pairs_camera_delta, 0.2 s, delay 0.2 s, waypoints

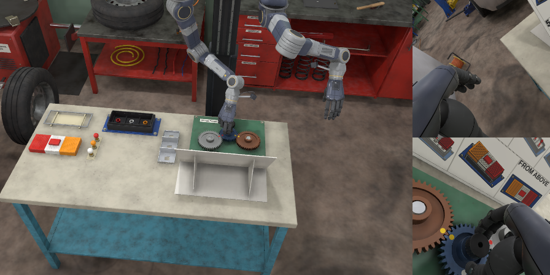R 113 -45 1884, -4 68 73, -30 69 -66, 41, tips 15 18 124, 24 74 126, 6 74 125, -10 40 66, -21 39 59. L 544 -134 1697, -4 68 73, 11 -72 68, 96, tips 15 12 123, 21 -106 124, 4 -106 125, -13 -107 122, -28 -104 102. Base. Camera 1416, 4 -68 -73

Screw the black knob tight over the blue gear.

R: position x=+2 y=+2 z=-4 rotation rx=+1.2 ry=-23.0 rz=-25.0 grip=+1 thumb thumb_x=+0 thumb_y=+0 thumb_z=+0 index index_x=+0 index_y=+0 index_z=+0 ring ring_x=+0 ring_y=+1 ring_z=-1 little little_x=+0 little_y=+0 little_z=+0 | L: position x=+0 y=+1 z=+0 rotation rx=+0.0 ry=+0.0 rz=-0.1 | base forward=+0 left=+0 turn_left=+0.0
